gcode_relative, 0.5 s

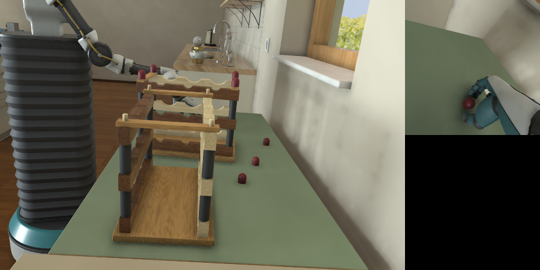R 579 -213 20, 0 0 -100, 96 26 0, 38, tips 15 20 124, 24 74 125, 6 73 126, -10 40 66, -21 39 60. Base. Camera 224 -1633 455, 27 91 -32, 96 -27 7

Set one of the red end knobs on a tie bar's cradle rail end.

G91 G1 X-0.1 Y0.0 Z-0.3 A0.0 B0.0 C0.0 S26.5
M100 (thumb) 0.1 5.9 0.0
M100 (index) 0.0 -6.1 0.0
M100 (middle) 0.0 -7.1 0.0
